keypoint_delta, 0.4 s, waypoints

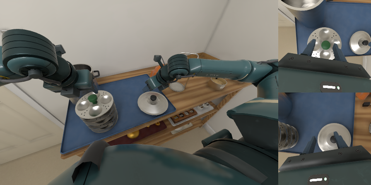R 55 325 367, -34 83 45, 80 1 60, 59. L -205 251 260, -9 88 47, 99 2 15, 58. Base. Camera 478, 0 70 71, 100 0 0

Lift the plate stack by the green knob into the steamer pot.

R537564506490488512488486514 L512513504492495510495498499 B500500500
